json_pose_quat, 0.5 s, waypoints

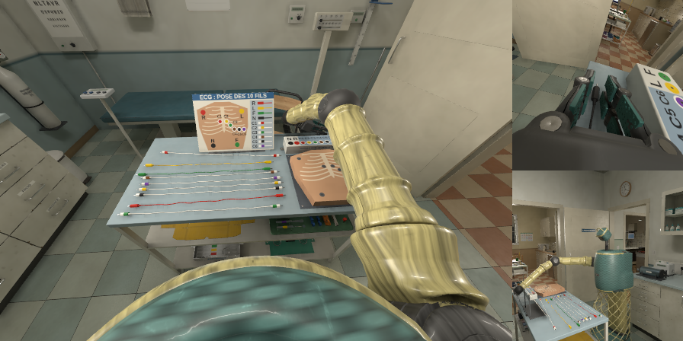R 969 -538 861, -7 -93 -37, -100 8 0, 21. Base. Head -8 47. Camera 130 -11 1456, 68 -9 -73, -14 -99 0
{"arm": {"position": [0.969, -0.538, 0.861], "rotation": [0.412, 0.563, -0.607, 0.381], "gripper": 0.021}, "base": [0.000, 0.000, 0.000], "head": [-0.137, 0.820]}

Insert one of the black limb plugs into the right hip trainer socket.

{"arm": {"position": [0.966, -0.548, 0.848]}}
